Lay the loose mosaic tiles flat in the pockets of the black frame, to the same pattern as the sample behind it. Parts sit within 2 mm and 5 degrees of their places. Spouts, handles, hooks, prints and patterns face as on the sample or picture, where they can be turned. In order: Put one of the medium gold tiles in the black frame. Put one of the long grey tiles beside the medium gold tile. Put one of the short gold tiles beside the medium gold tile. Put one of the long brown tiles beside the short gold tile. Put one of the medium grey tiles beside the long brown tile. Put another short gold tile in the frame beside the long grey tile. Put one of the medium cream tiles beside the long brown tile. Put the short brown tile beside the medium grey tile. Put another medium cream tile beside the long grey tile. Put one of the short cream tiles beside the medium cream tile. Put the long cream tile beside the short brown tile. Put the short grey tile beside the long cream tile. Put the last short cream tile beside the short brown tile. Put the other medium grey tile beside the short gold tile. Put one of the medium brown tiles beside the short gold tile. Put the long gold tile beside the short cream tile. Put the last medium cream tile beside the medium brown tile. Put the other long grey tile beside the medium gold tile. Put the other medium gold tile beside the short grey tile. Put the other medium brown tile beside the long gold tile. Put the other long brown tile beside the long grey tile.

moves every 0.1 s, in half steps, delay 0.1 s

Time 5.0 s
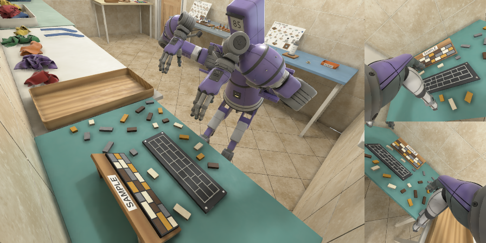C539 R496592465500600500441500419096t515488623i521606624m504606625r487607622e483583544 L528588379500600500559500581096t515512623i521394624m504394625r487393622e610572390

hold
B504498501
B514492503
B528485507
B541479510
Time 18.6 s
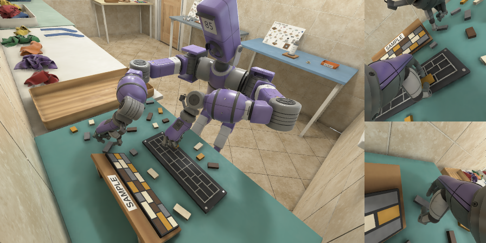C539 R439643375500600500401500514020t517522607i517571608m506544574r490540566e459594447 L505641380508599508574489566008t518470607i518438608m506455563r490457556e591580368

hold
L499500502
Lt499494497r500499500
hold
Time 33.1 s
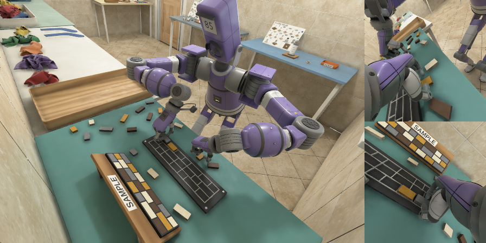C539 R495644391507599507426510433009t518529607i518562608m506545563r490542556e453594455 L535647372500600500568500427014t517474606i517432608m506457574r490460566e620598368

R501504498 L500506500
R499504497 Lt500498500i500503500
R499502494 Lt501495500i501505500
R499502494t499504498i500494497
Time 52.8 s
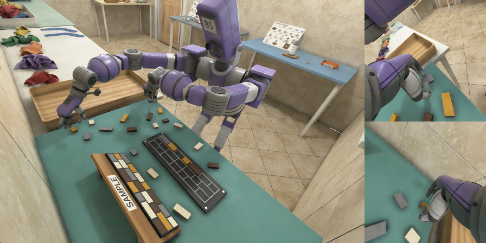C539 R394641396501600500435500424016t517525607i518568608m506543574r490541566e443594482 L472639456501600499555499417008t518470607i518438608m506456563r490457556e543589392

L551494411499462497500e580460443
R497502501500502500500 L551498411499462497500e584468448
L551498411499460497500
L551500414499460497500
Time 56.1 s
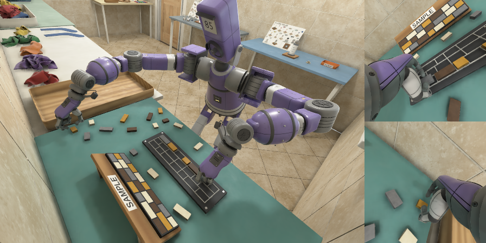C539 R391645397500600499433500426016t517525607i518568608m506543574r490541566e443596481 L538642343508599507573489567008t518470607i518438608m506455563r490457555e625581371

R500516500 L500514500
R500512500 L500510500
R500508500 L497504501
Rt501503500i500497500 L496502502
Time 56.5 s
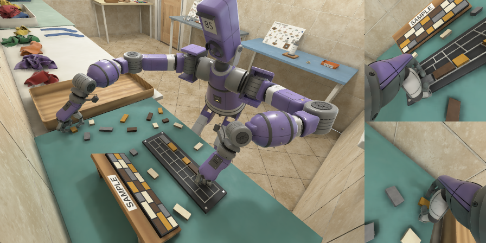C539 R391649397500600500432500426016t517525607i518568608m506543574r490541566e443598481 L538645343508599507573489567008t518470607i518438608m506455563r490457555e625582371

Rt501505500i500495500 L494502501
Ri500495500 L494502501t500496497i501505498
Rt500503500i500495500 Lt500498499i500502499
Ri501495500 L498502499t500501500i500499500
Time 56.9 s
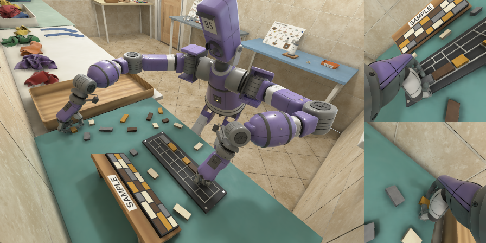C539 R391649397500600500432500426010t518529607i518564608m506543574r490541566e443598481 L537645343508599507573489567008t518470607i518438608m506455563r490457555e624582370

Rt500498499i501498499 Lt500502500i500498500
Rt500501498i501497498m500500499r500500499 Lt500503500i500497500
Rt500502498m500500497r500500497 L500500500t500503500i500497500
Rt500505499i500496499 Lt500503500i500497500
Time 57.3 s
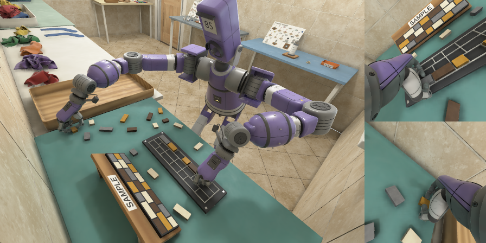C539 R391649397500600500432500426009t517528606i518562608m506543574r490541566e443598481 L536646343508599507573489567011t518472607i518436608m506455563r490457555e624582370

Rt500505498i500495498m500500497r500500497 Li499497500m500501504r500502503
Ri501494498m500500497r500500497 Lt499500500m500500506r500501505
Rt501506498i501493497m500500497 Lm500500506r500501505
Rt501506497m500500497r500501497 Lm500500506r500501506
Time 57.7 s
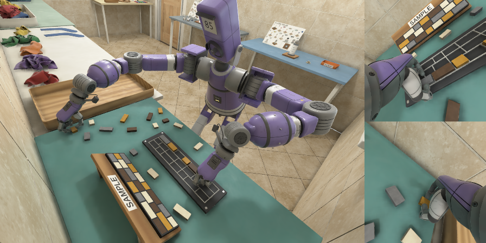C539 R391649397500600500432500426008t517530607i518562608m506543570r490541562e443598481 L537646343508599507573489567015t518475607i517432608m506456567r490458558e624582370

Lm500501505r500501505
Rm500500497r500501497 Lr500501504
Lm500500502
Rm500500497r500501498
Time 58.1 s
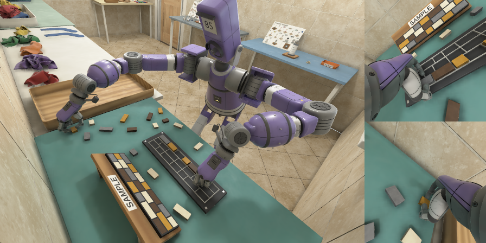C539 R391649397500600500432500426008t518530607i518562608m506543566r490542558e443598481 L537646343508599507573489567015t517474607i517432608m506457573r490459565e624582370

R500500500 L500498500
R500492500 L500490500
R503482499m500501499 L502480501500502500500
R518470498 L500472507499508502500
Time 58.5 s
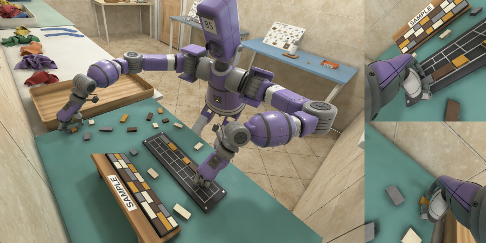C539 R391649397500600500432500426008t518530607i518562608m506543564r490543556e443598481 L537645343508599507573489567015t517474607i517432608m506456574r490460566e624582370

R538462497501502498500 L500470514499514502500
R567456494e497472522 L498480525499522502500e508490506
R589458493502502497500e498472525 L498494532499530502500
R605468491e498478521 L499500538499536502500
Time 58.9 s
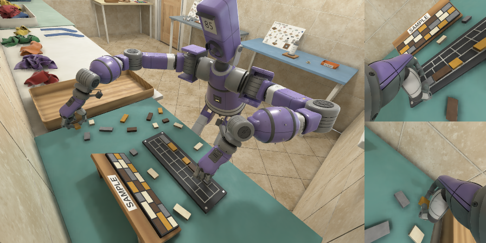C539 R399641396500600500432500427009t518530607i518562608m506544563r490543556e443594484 L536639346508600506580491560015t517474607i517432608m506456574r490460566e626580371

R610484490504502498500 L499502540499538502500
R614492488503502495500 L495500543499540502500
R613498490503502495500 L496500541501538503500
R612500489502502497500 L497500539501538503500
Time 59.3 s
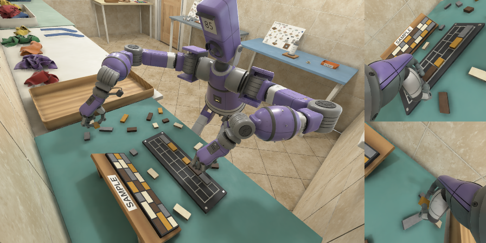C539 R422636395502600502430503428009t518530607i518562608m506544563r490543556e442590487 L536639355508600502593492536015t517474607i517432608m506456574r490460566e629582372

R614500488504502498500 L499500540501538503500
R613500490505502496500e506486466 L499500540501538503500e502500501
R610500490503502495500e510484461 L497500539501538503500e500500500
R613500490 L496500541501540503500
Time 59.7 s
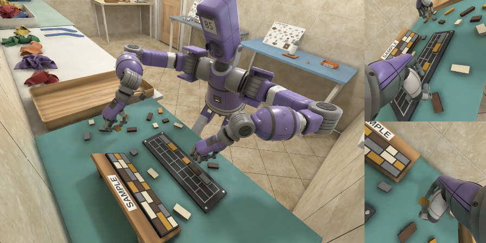C539 R446636393504600504429505429009t518530607i518562608m506544563r490543556e443589482 L535639363506600500599494509015t517474607i517432608m506456574r490460566e630583372

R613502490502502497500 L498502542501540503500
R613500490503502495500 L497500539501538503500
R608502491505502496500 L497500539501538503500
R596512490 L496500541503538502500
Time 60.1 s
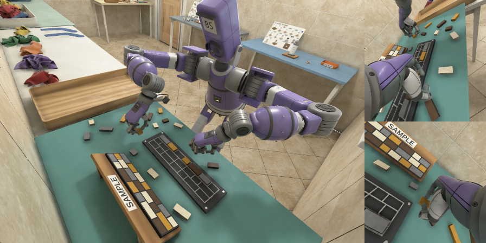C539 R469636391506600505428508431009t518530607i518562608m506544563r490543556e446587472 L535639371504600499598496480015t517474607i517432608m506456574r490460566e629585372

R578522492501502498500 L496500541503538502500
R548520497e514502468 L497502539502538501500
R530514499501500498500e511498481 L497502539501538503500e482500495
R513506499 L499508533502532501500
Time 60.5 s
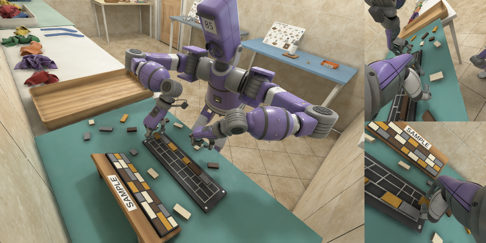C539 R486640389507600506428510432009t518530607i518562608m506544563r490543556e451587461 L534639380502600499588498453015t517474607i517432608m506456574r490460566e627587370

R506502499 L498514528502526501500
L499520519502518501500
L499512509502510501500
Rt499505497i501492496m500501500 L499506504
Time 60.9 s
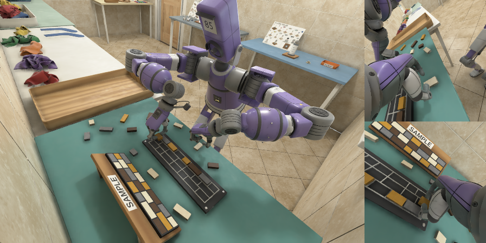C539 R488641389508599507428510432009t518530607i518562608m506544563r490543556e451586459 L534642386500600499578499437015t517474607i517432608m506456574r490460566e624588369

L499502502500502500500
hold
hold
hold
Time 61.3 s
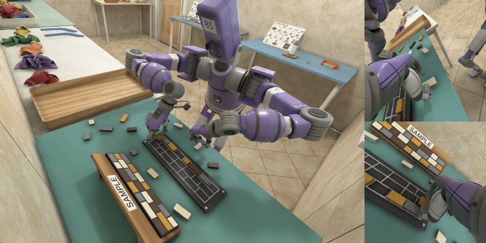C539 R488641389508599507428510432009t518530607i518562608m506545563r490543556e451586459 L533643387500600500576500435015t517474607i517432608m506456574r490460566e623588369

R500506500 L500510500
R498514499500498500500 L500520500
R500518500 L500526500
R500516500 L500524500
R500512500 L502518501
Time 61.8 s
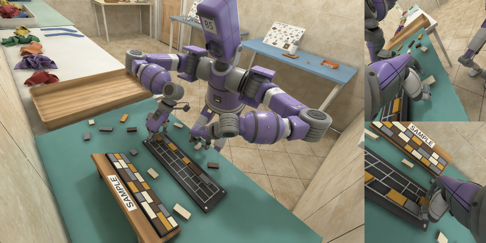C539 R488643389507599507428510431009t518530607i518562608m506545563r490543556e451588459 L533646387500600500576500435015t517474607i517432608m506456574r490460566e623590369

R500510500 L502510501
R501506498 L500506500
R501502496 Lt500497500i500503500
R500502493 Lt501495500i501505500
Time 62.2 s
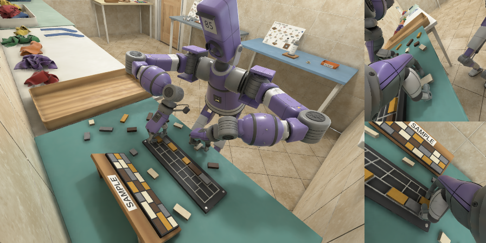C539 R488645389508599507428510431009t518530607i518562608m506545563r490543556e451589459 L534649387500600500576500435015t517474607i517432608m506456574r490460566e623591369

R500502493t500504498i501494497 Li501505500
R499502497t500501499i500498499 Li500505500
Rt500499500i500501500 Li500503500
Rt500498500i500502500 Lt499501499i500502499
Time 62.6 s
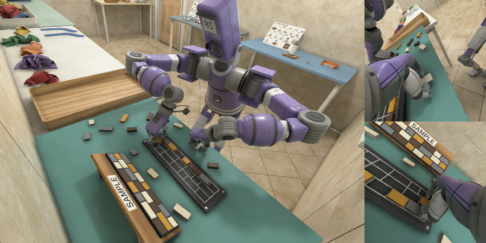C539 R488645388508599507428510431009t518530607i518562608m506545563r490543556e452589458 L533649387500600500576500435008t518470607i518437608m506456574r490460566e623591369

R502500501t500497500i500502500 Lt500499498i501503498m500500498r500500498
Rt499496500i499505500m500499502r500499501 Lm500500497r500500497
Rm500499505r500499505 Lt501496498i501504498m500500497
Rt500499500m500500506r500498506 Lt500495498i500505498m500500497r500500497
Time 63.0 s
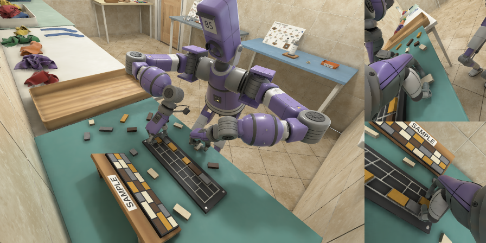C539 R488645388508599507428510431014t518527607i517565608m506545563r490543557e452589458 L533649387500600500576500435008t518471606i518438608m506456572r490459564e623591369

Rm500500506r500498506 Li501506498m500500497r500500497
Ri500500499m500500505r500499505 Lt500495498m500500497
Rm500499504 L500492500t500494497i501507497m500500497r500499497
Rm500499503 L500480500500498500500
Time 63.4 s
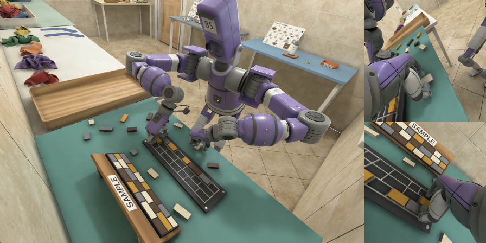C539 R488645388508599507428510431016t517526607i517568608m506544571r490540564e452589458 L533649387500600500576500435008t518470607i518437608m506456568r490459560e623591369

R499490502 L499470494500492500500m500500497r500499497
R499480502 L496464488500486500500
R499472504500506500500e499494502 L493458481498478499500e507472504
R500472510500514500500e504482498 L490456472498470499500m500499498r500499499e505470506
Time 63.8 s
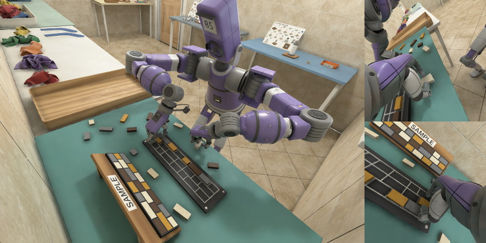C539 R488643388508599507428510431015t517526607i517568607m506543574r490540566e451588459 L533643386500600500579500439008t518470607i518438608m506456565r490458557e624589369

R504482519499522502500 L490468469499464497500e504478505
R505494525499530502500 L491482467499462497500e504480505
R504500529499536502500 L489494466497462498500
R503500531499540502500 L489498466497462498500
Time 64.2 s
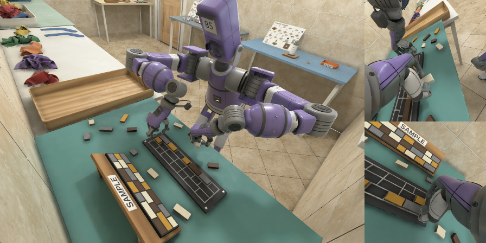C539 R489639392508600505419509443015t517526607i517568607m506543574r490540566e452585458 L531637379502600500592498461008t518470607i518438608m506455563r490457556e625584370

R504500529501540503500e511478488 L489500466499462497500
R506500531501538503500e518454488 L489500466499462497500
R503500531501538503500e518450491 L489500466499462497500
R503500531501540503500e521450490 L489500466499462497500
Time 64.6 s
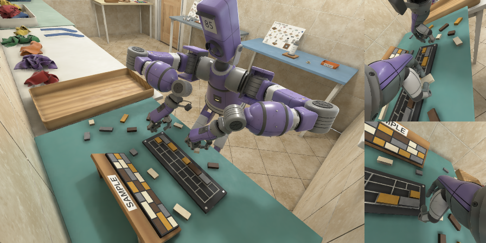C539 R489639398507600502406508468015t517526607i517568607m506543574r490540566e455581456 L529636372504600500599496488008t518470607i518438608m506455563r490457556e624581371

R504498529501540503500e524448490 L488498465498462499500
R506500531502540501500e521462490 L489500466499462497500
R506500531502538501500e513482492 L491498467499462497500
R503500531501538503500e511490491 L489500466499460497500
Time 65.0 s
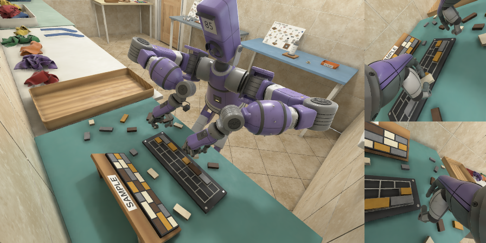C539 R490639405506600500400506497015t517526607i517568607m506543574r490540566e459571454 L527636365506600501599494516008t518470607i518438608m506455563r490457556e622578371

R503500531501540503500e514480493 L489500466501460498500
R504500529502540501500e516476494 L489500466501462498500
R506500531502540501500 L490500464499462497500
R503500531501538503500 L489502466499464497500
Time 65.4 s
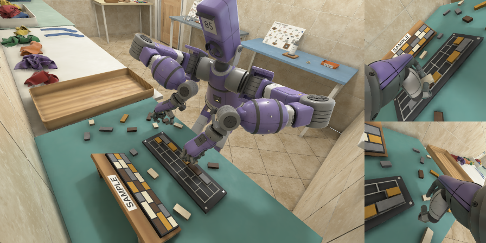C539 R491639411504600499403505525015t517526607i517568607m506543574r490540566e462568453 L525636358507600504590492543008t518470607i518438608m506455563r490457556e617575370

R503500531502538501500 L490512472501468498500
R506500531503540502500 L491524477501474498500
R504500529503540502500 L496522485501482498500
R504500529503540502500 L497514491500490500500
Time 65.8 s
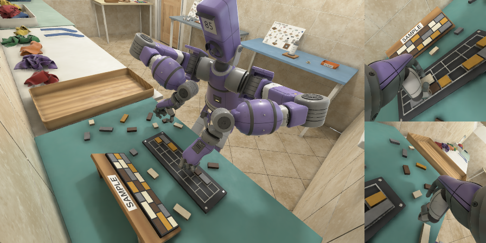C539 R492639418502600498414503552015t517526607i517568607m506543574r490540566e462568452 L523639352508599506577490562008t518470607i518438608m506455563r490457556e612575369

R503500531502538501500 L499506494
R504502529502538501500e497494508 L499504497498498499500
R504510527502532501500e496498507
R504516519502526501500
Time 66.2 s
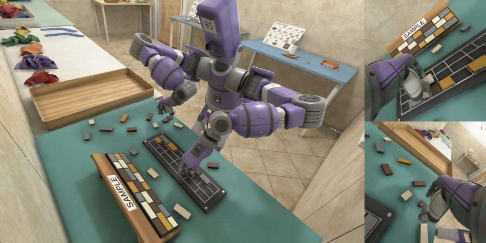C539 R493640424501600499433501574015t517526607i517568607m506543574r490540566e461568453 L522641350508599507574490566008t518470607i518438608m506455563r490457556e611576369

R503516514502518501500
R500512507502510501500
R501508503501504498500
hold
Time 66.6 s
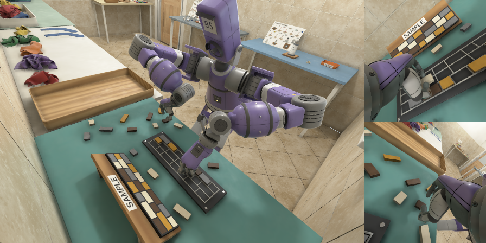C539 R493643428500600500444500583015t517526607i517568607m506543574r490540566e460569453 L522641350508599507574490567008t518470607i518438608m506455563r490457556e611575369

hold
R500500500
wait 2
R500510500499502502500 L502506501502502501500
R500520500 L501512503503506499500
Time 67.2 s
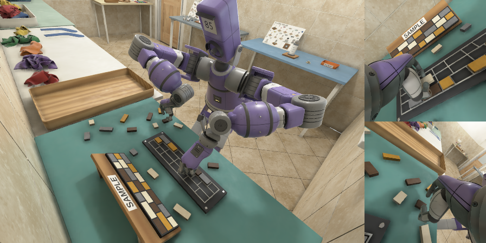C539 R493643428500600500445500583015t517526607i517568607m506543574r490540566e460569453 L522641350508599507574490566008t518470607i518438608m506455563r490457556e611575369

R500524500 L502516501503504499500
R500522500 L500516500
R500516500500502500500 L500514500
R500510500 L499510502
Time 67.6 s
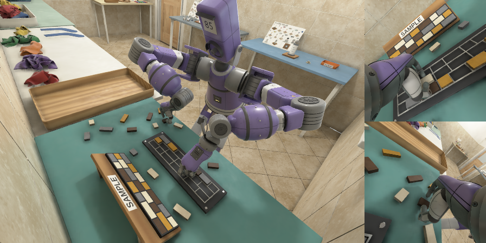C539 R493648428500600500445500584015t517526607i517568607m506543574r490540566e460572452 L523644350508599508575489565008t518470607i518438608m506455563r490457556e611577369

R500506500
Rt500503499i500498500 L497504501t499495497i502508496e494494501
Rt500505499i501495500 L494504501
Rt500505500 L494502501t499496498i501506497
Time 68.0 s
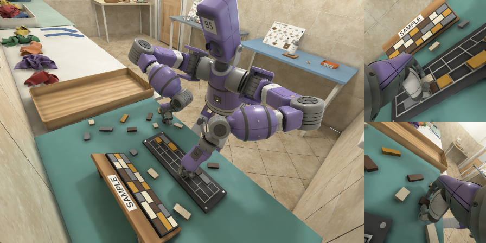C539 R493649428500600500446500584013t518527606i517567607m506543574r490540566e460573452 L522645350508599508575489565008t518470607i518438608m506455563r490457556e610577368

Ri501495500 L497502501t500499499i500502499
Ri500495500 Lt501500500i499499500
Rt500498499i500499499 Lt501501500i500498500
Rt500501498i500497498m500500498r500500499 L500500500t500503500i499497500
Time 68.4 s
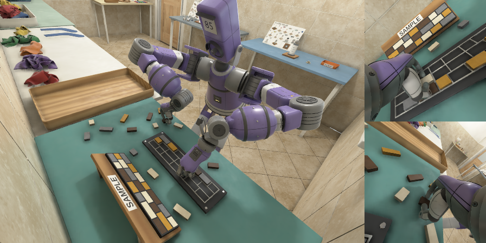C539 R493649428500600500446500584008t517530607i518563608m506543574r490540566e460573452 L522646351508599508575489565009t518470607i518437608m506455563r490457556e610577368

Rt500504497i501496497m500500497r500500497 Lt500504501i500497500
Rm500500497 Lt499505500i499496500
Rt500506498i501494498m500500497r500500497
Ri501493498m500500497r500500497
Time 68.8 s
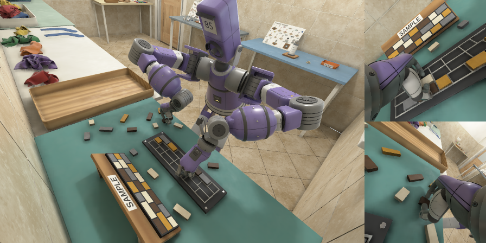C539 R493649428500600500446500584008t518530606i518563607m506543571r490540563e460573452 L522646351508599508575489565016t518475607i517433608m506455563r490457556e610577368

Rm500500497 Lt500499500m500501504r500501504
R500492500m500500497r500501497 L500490500m500501507r500501505
R501482498500498500500 L501480498m500502507r500501505
R504470491500494500500m500500497r500501497 L503470488499504502500m500500506r500501505
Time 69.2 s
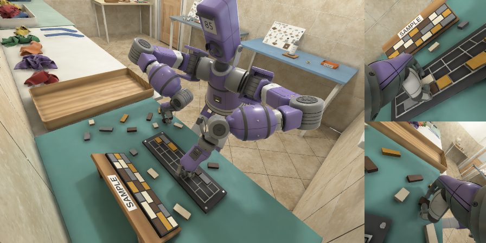C539 R493648428500600500446500584008t518530607i518563608m507543567r490541559e460573452 L522644351508599508575489565016t517475607i517432608m506457568r490458560e610577369

R509464477500486500500 L506464473499508502500m500500504r500501505
R517458461498476499500 L509458451498514503500m500499503
R522458447498470499500m500501498r500501499e534474475 L514454437498518503500
R525468438498464499500e539478468 L516442426497520505500
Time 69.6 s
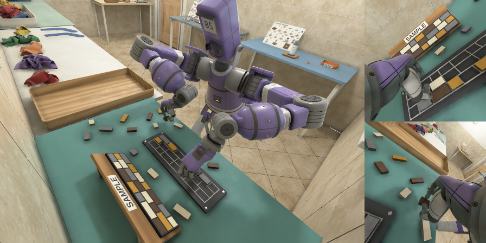C539 R496640422500600499436501577008t518530607i518563608m507544564r490542557e463569450 L523636343507600506580491559015t517475607i517432608m506457574r490459565e612576369

R527482436498462499500 L517432422497520505500
R527492436498462499500e538494465 L517426422497522505500
R528500434499462497500e546482468 L517428422497522505500
R528500434498462496500e547484469 L517444422496522507500
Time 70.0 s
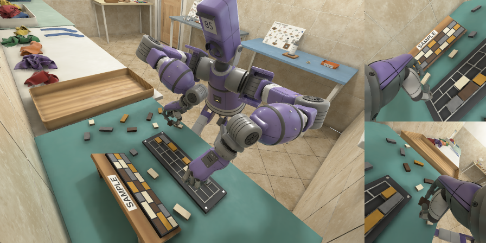C539 R501636408502600499417502556009t518530607i518563608m507544563r490543556e471566443 L527622327504600504588495546015t517475607i517432608m506456574r490459566e613576369

R527500436497462498500 L516466424495522504500
R527500436497462498500 L514486432496520502500
R528500434498462499500 L511496445498516503500
R528500434499462497500 L510500463498508503500
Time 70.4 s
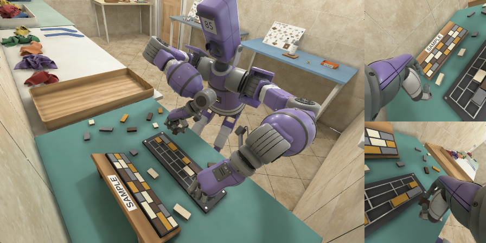C539 R507636394504600499405504531009t518530607i518563608m507544563r490543556e479565437 L530615312501600501595499533015t517475607i517432608m506456574r490459566e606578368

R528500434499462497500 L506500480499504502500
R527500436497462498500 L501500491
R525500438497462498500 L501502496498502499500
R527500436499462497500e518524481
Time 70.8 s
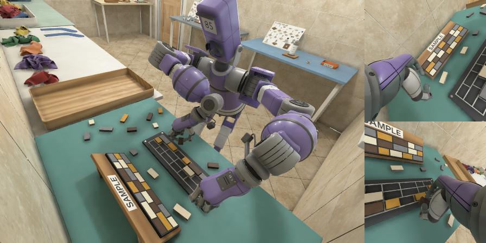C539 R513636380506600500400506503009t518530607i518563608m507544563r490543556e486567432 L530615308500600501596500529015t517475607i517432608m506456574r490459566e601580367

R528500434499462497500e513540477
R528500434499462497500e511550476
R528500434499462497500e515548478
R527500436499462497500e515548481
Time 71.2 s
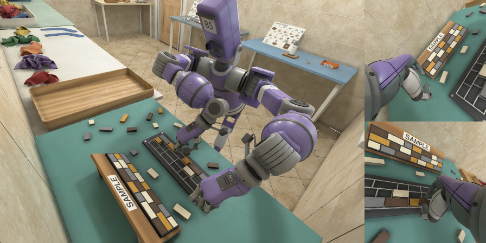C539 R519636366507600503403508475009t518530607i518563608m507544563r490543556e490575427 L531616308500600500596500529015t517475607i517432608m506456574r490459566e601580367

R528500434498462496500e521536483
R528502434499462497500e528530483
R527502436498462499500e531530482 Le500498500
R524514444498466499500e530532484
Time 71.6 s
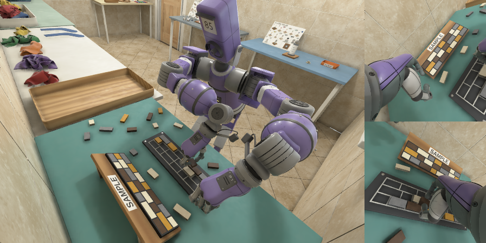C539 R525636353508600506414510450009t518530607i518563608m507544563r490543556e495583423 L531615308500600500596500529015t517475607i517432608m506456574r490459566e601580367

R519524455499474497500
R511522469499484497500
R507514483498490499500
R503506492
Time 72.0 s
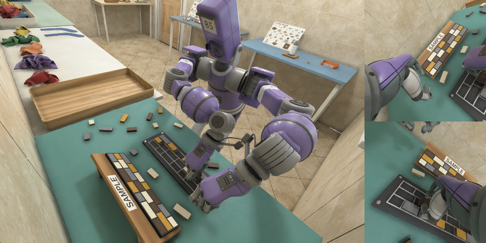C539 R528640344508599507424511436009t518530607i518563608m507544563r490543556e501588420 L531616308500600500596500529015t517475607i517432608m506456574r490459566e601580367

hold
R501502498
hold
R500500500
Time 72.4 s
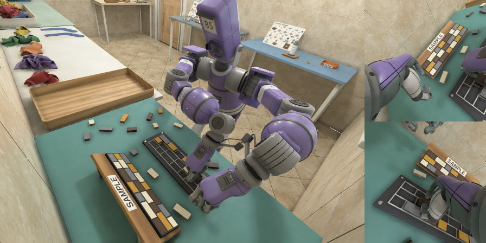C539 R529641343508599507425510435009t518530607i518563608m507544563r490543556e502589420 L531616308500600500596500529015t517475607i517432608m506456574r490459566e601580367

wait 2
R500500500500498500500
hold
R500500500500500500500
hold
R500506500
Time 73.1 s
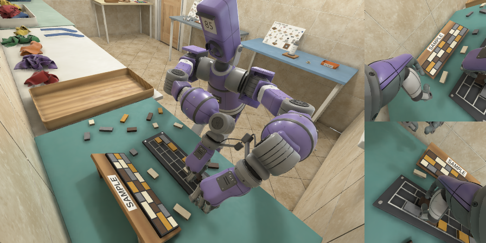C539 R529641343508599507425510435009t518530607i518563608m507544563r490543556e502589420 L531616308500600500596500529015t517475607i517432608m506456574r490459566e601580367

R500512500
R500516500
R500516500e498518499
R500514500e498520499
